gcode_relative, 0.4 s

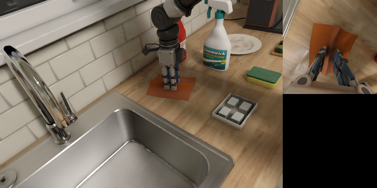R 667 -27 22, 0 0 -100, 38 -93 0, 27. Camera 264 439 489, 61 -47 -63, -70 -70 -16

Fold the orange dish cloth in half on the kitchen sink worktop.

G91 G1 X0.0 Y-0.4 Z-1.2 A0.0 B0.1 C0.0 S9.7
